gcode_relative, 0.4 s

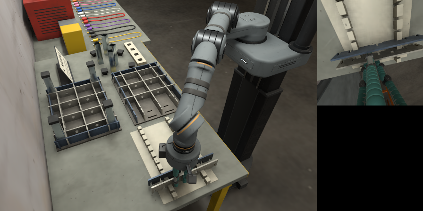R 571 349 36, 0 0 -100, -87 -50 0, 24. Base. Camera 806 684 783, -30 -65 -70, -91 42 0

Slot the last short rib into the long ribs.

G91 G1 X0.9 Y-0.2 Z-2.0 A0.0 B0.0 C0.0 S0.2
